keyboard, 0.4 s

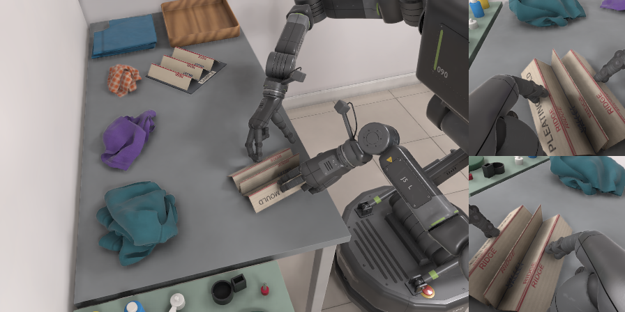R 63 741 747, 29 85 -44, -85 1 -53, 96, tips 15 -12 123, 24 104 125, 7 106 125, -10 40 66, -21 39 60. L 124 740 648, -26 85 46, 86 -1 51, 96, tips 15 12 123, 24 -105 125, 6 -107 125, -10 -40 66, -22 -39 59. Base. Camera 1505, -4 71 70, 100 6 0

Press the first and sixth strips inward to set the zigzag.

R> d3 f1 s4 k1 index 0 1 -1 L> a3 f1 w5 i1
